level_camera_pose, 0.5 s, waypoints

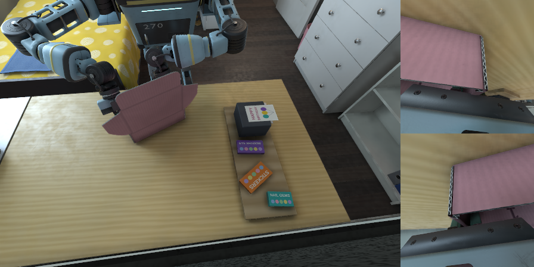R -286 620 409, 24 84 -49, 86 5 51, 12. L -95 629 530, 32 86 -41, 84 -5 54, 14. Base. Camera 653, 2 86 52, 100 -2 0
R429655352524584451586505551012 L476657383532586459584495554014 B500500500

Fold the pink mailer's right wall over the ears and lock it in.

R429660352523584451586506550027 L477658382533585459584494555014
